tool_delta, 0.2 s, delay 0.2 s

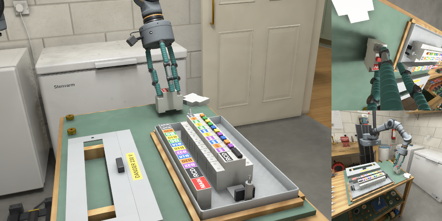R -5 325 914, 18 90 -39, 94 -28 -21, 53. Base. Camera 428, -2 40 92, 100 5 0

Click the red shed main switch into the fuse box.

R438543456500500500490
